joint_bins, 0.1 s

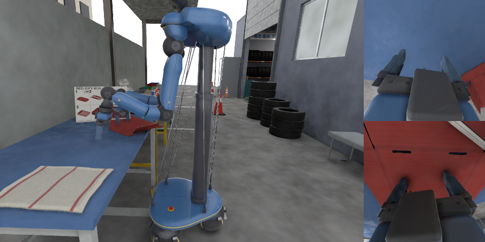R joints -5 11 93 0 -104 34, 501 -179 816, 0 -1 -100, -48 -88 1, 94. L joints 18 1 117 3 -106 -13, 451 321 883, 21 1 -98, 5 -100 0, 94. Torso joints 681. Base. Camera 9 1308 1232, 1 -97 -26, -100 -2 3

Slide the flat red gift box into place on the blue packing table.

125 129 126 128 129 126 255 128 128 128 128 128 128 254 128 128 128 128
